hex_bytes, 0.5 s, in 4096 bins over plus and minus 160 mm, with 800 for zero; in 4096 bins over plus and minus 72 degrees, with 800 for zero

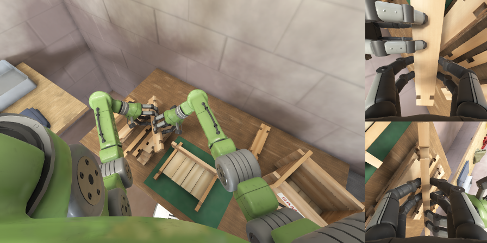R -115 710 365, -69 71 -13, -69 -71 -14, 13, tips 18 -15 147, 18 14 148, -18 14 147, -18 -14 147. L -145 715 429, 69 71 13, -69 71 -13, 44, tips 18 30 147, 18 -30 146, -18 -30 146, -18 30 146. Base. Head 13 60. Camera 838, 0 87 49, 100 0 0

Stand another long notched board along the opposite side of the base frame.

8088007FC800800800FFF8009867098005FD66F8006056698009E467A7FD8047D28008008009AA8008C482A8006F283F8006F483F80090283F800800800800800
